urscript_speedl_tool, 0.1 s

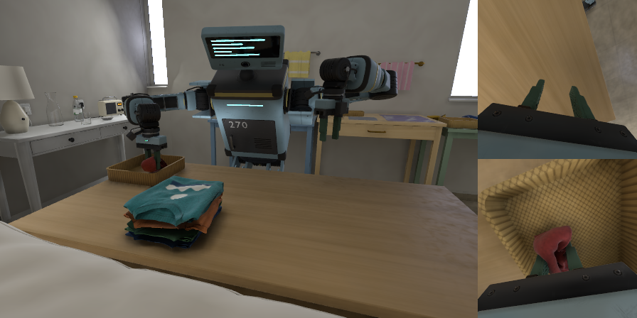R -337 313 1020, 0 100 0, -93 0 38, 28. L 296 169 874, 0 100 0, 84 0 54, 50. Base. Camera 354, 0 27 96, 100 0 0

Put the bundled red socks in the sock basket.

speedl(in_tool([0.001, -0.022, 0.000, 0.00, 0.00, 0.00]), a=5) # right
rq_move(191) # right
speedl(in_tool([0.000, 0.000, 0.000, 0.00, 0.00, 0.00]), a=5) # left
rq_move(138) # left
set_base([0.000, 0.000, 0.00])
